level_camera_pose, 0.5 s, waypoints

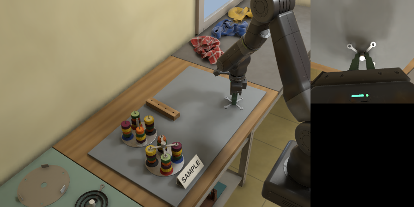R 298 958 1164, 0 100 0, 17 0 98, 19. Base. Camera 983, -4 63 77, 100 6 0
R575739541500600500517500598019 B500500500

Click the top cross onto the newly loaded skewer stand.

R572730540500600500517500598000
